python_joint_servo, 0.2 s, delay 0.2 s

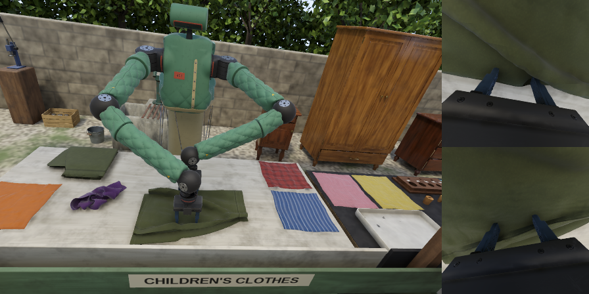R joints 77 12 -100 68 82 -73 -123, 887 60 817, -1 0 -100, 0 100 0, 70. L joints 81 31 -109 102 76 -69 75, 710 59 819, 0 1 -100, 0 -100 -1, 68. Torso joints 764. Base. Camera 1568 56 1565, -86 13 -48, 8 99 12
right.servo_j([1.340, 0.218, -1.750, 1.183, 1.439, -1.272, -2.139])
right.gripper.move(0.070)
left.servo_j([1.413, 0.542, -1.908, 1.780, 1.325, -1.204, 1.314])
left.gripper.move(0.068)
torso.move(0.764)
base.move(0.000, 0.000, 0.000)

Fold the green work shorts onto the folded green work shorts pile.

right.servo_j([1.339, 0.208, -1.746, 1.156, 1.441, -1.273, -2.156])
left.servo_j([1.409, 0.544, -1.907, 1.778, 1.323, -1.196, 1.312])
